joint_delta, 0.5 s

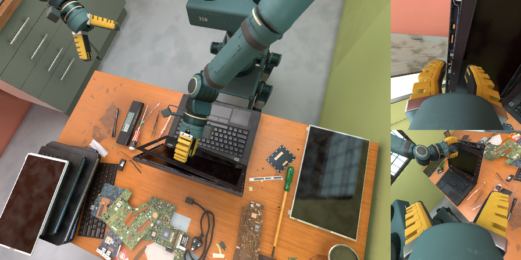R joints 23 17 -8 110 48 60 75, 508 -294 1132, 36 74 -56, 75 -59 -30, 87. L joints -4 57 13 99 33 -44 41, 718 17 999, 88 -5 -48, -48 3 -88, 38. Torso joints 165. Camera 793 172 1590, -25 -24 -94, -34 93 -15

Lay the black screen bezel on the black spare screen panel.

L501550490417500533484495
